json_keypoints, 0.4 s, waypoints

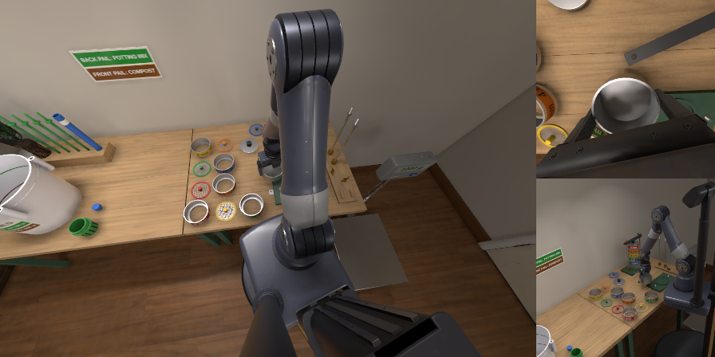R 389 -53 880, 0 0 -100, -1 -100 0, 99. Base. Head -23 61. Camera 2 128 1555, 45 -19 -87, -38 -92 0
{"arm": {"points": [388.6, -53.7, 1000.2, 389.8, 6.5, 880.5, 388.6, -112.8, 879.9]}, "base": [0.0, 0.0, 0.000], "head": [-0.394, 1.059]}

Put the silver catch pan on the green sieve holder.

{"arm": {"points": [314.3, -124.5, 1002.5, 314.8, -69.1, 882.5, 313.8, -180.1, 882.6]}}
